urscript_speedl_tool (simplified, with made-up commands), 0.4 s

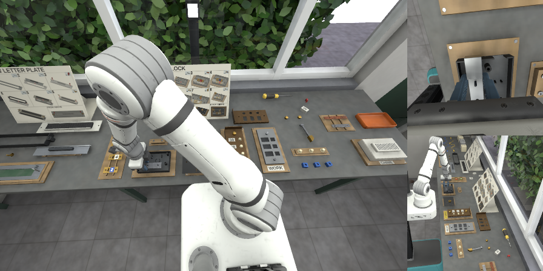R -276 701 286, -1 100 0, -4 0 100, 29. Base. Camera 742, 0 84 54, 100 0 0

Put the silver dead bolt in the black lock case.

speedl(in_tool([0.000, 0.000, 0.027, 0.00, 0.00, 0.00]), a=5)
rq_move(255)
set_base([0.000, 0.000, 0.000])
